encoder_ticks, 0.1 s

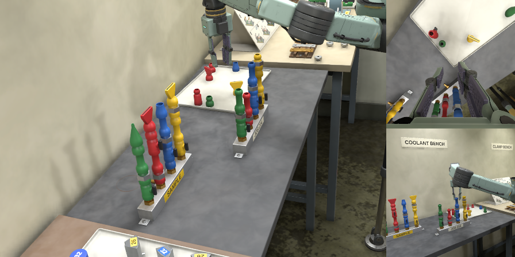R joints -55 110 78 99 67 98 12, 708 19 166, -1 0 -100, -85 -52 1, 32. Torso joints 618. Base. Camera 540 1376 717, 18 -84 -50, -98 -14 -12
1417,3303,2936,3170,2815,3167,2181,32,618,0,0,2048

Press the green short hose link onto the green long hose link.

1477,3269,2995,3129,2866,3127,2185,32,618,0,0,2048
